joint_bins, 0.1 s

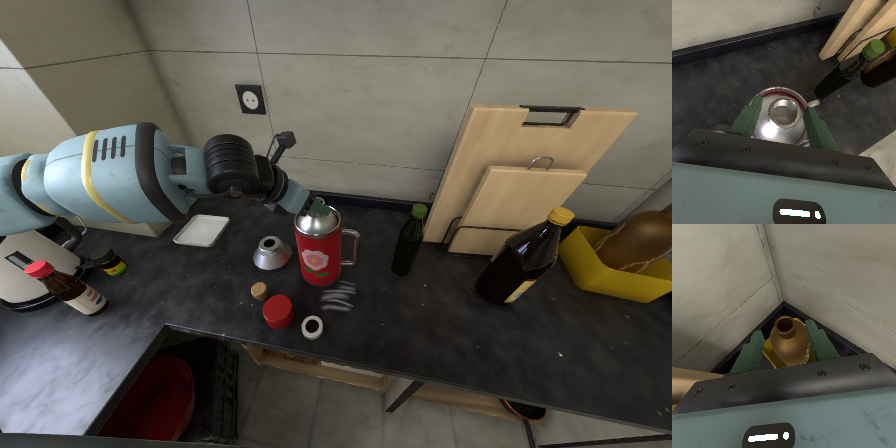R joints 80 73 -36 79 35 -68 -132, 581 -725 316, 56 -62 -55, -73 -68 1, 58. L joints 123 40 -97 107 -109 46 34, 589 69 258, 52 -49 -70, -68 -73 0, 58. Torso joints 417. Base. Head 3 43. Camera 191 4 570, 73 3 -68, 5 -100 0

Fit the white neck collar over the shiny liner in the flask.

128 128 128 128 128 128 128 134 128 128 128 128 128 128 128 135 128 128 128 128 128 128
